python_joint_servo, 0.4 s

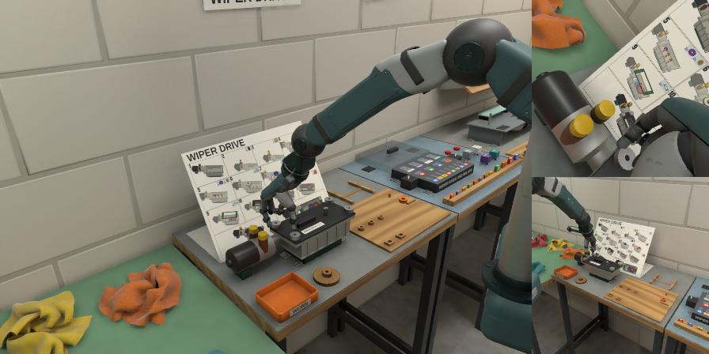R joints -86 52 77 26 0, 94 658 963, -2 -20 -98, 8 98 -20, 36, tips 15 13 124, 17 85 125, 6 44 74. Torso joints 721. Base. Camera -610 208 1472, 75 52 -41, 55 -83 -4
arm.servo_j([-1.494, 0.905, 1.349, 0.446, 0.003])
arm.gripper.move(0.036)
arm.move_thumb(0.015, 0.013, 0.124)
arm.move_index(0.017, 0.085, 0.125)
arm.move_middle(0.006, 0.044, 0.074)
torso.move(0.721)
base.move(0.000, 0.000, 0.000)

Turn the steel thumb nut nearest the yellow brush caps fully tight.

arm.servo_j([-1.448, 0.865, 1.426, 0.412, -0.001])
arm.gripper.move(0.027)
arm.move_index(0.014, 0.075, 0.125)
base.move(0.000, 0.000, 0.001)
